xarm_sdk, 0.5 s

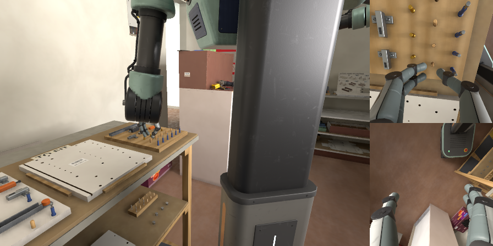R 351 -380 280, 0 0 -100, 0 100 0, 126, tips 0 -75 146, 12 74 147, -12 74 147. L 396 281 75, 11 3 -99, -61 -79 -9, 19, tips 0 19 146, 12 -17 146, -12 -17 146. Base. Camera -498 266 393, 94 -16 -29, -17 -99 0
right.set_servo_cartesian([350.7, -380.5, 279.7, 179.9, -0.1, 180.0])
right.set_gripper_position(850)
right.move_thumb(0.0, -74.9, 145.6)
right.move_index(11.5, 73.6, 146.7)
right.move_middle(-11.5, 73.6, 146.7)
left.set_servo_cartesian([395.7, 281.0, 75.0, -174.9, -4.0, -37.9])
left.set_gripper_position(128)
left.move_thumb(0.0, 18.9, 145.6)
left.move_index(11.5, -17.2, 146.4)
left.move_middle(-11.5, -17.2, 146.4)
base.move(0.0, 0.0, 0.0)

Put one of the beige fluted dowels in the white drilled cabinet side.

right.set_servo_cartesian([350.9, -380.8, 279.5, 179.9, -0.1, 180.0])
left.set_servo_cartesian([395.9, 280.2, 49.6, -174.9, -3.9, -37.5])
left.set_gripper_position(131)
left.move_thumb(0.0, 18.5, 144.9)
left.move_index(11.5, -17.9, 146.3)
left.move_middle(-11.5, -17.9, 146.3)
base.move(-0.1, 0.0, 0.0)
